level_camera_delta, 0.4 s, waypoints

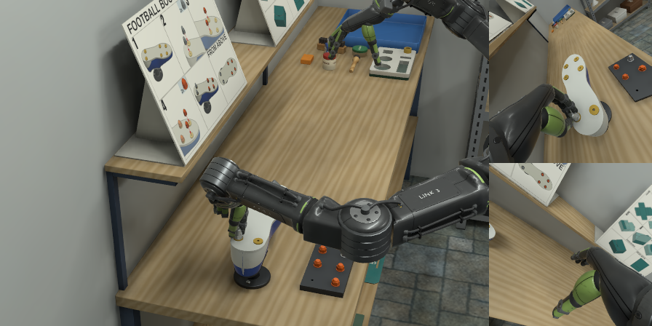R 272 713 1780, 0 100 0, -92 0 39, 96, tips 15 -12 123, 21 106 124, 4 106 125, -13 107 122, -28 104 102. L -18 933 1342, -1 100 1, -14 1 -99, 0, tips 6 -41 121, 23 -56 126, 6 -53 124, -10 -43 56, -22 -42 51. Base. Camera 1074, 0 49 87, 100 0 0

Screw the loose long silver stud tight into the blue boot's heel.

R500500500500500500500 L504492498499500499500t509505501i500497499m500493500r500502506l501502505 B500500500
